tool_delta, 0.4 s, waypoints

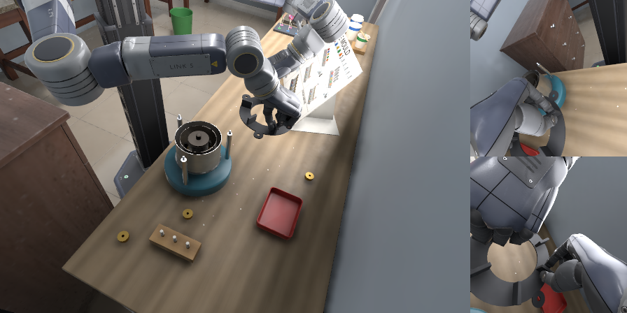R 145 441 470, -1 100 0, 98 1 21, 0, tips 16 39 124, 16 54 125, 6 45 63, -10 42 56, -22 42 51. L 121 440 592, -1 100 0, 98 1 20, 0, tips 15 -38 124, 17 -53 126, 6 -45 63, -10 -42 56, -22 -42 51. Base. Camera 649, 8 77 63, 100 -10 0

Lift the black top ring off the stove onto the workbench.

R504532570499499500501t502520492i504479490m500500500r500499501l500500500 L504532570499500500500t502478491i504522490m500501501r500499499l500500500 B500500500
